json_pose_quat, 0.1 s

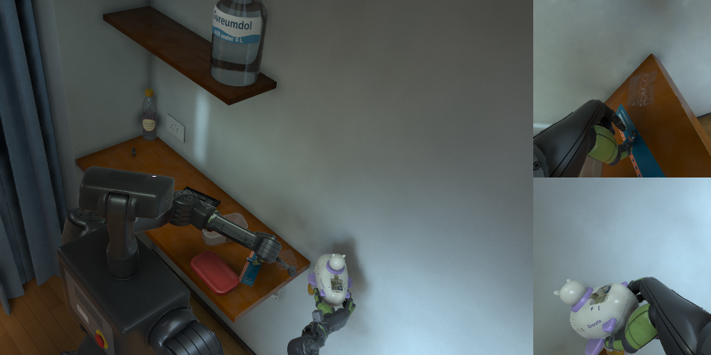R 545 -247 147, 67 73 -12, 73 -68 -4, 73, tips 15 3 125, 21 92 126, 4 90 125, -12 85 121, -28 104 102. L 548 47 29, -11 37 -92, -95 -32 -2, 11, tips 15 -29 125, 15 -65 125, 6 -44 74, -10 -40 66, -21 -39 59. Base. Camera -328 -639 1271, 61 49 -62, 71 -69 14
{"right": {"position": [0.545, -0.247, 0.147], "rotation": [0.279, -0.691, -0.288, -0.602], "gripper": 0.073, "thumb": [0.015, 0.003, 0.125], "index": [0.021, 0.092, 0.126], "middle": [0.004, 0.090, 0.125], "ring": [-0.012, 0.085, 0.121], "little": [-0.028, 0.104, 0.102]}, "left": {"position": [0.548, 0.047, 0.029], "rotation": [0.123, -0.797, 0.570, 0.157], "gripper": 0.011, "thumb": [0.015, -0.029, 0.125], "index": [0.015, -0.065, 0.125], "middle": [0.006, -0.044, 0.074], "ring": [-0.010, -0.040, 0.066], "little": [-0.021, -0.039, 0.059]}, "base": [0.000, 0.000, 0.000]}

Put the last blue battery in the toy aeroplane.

{"right": {"position": [0.545, -0.247, 0.148], "rotation": [0.280, -0.690, -0.287, -0.603], "gripper": 0.058, "thumb": [0.021, 0.057, 0.112], "index": [0.020, 0.055, 0.121], "middle": [0.005, 0.070, 0.122], "little": [-0.028, 0.105, 0.101]}, "left": {"position": [0.547, 0.047, 0.016], "rotation": [0.124, -0.793, 0.575, 0.157], "thumb": [0.015, -0.029, 0.124], "ring": [-0.010, -0.040, 0.065]}}
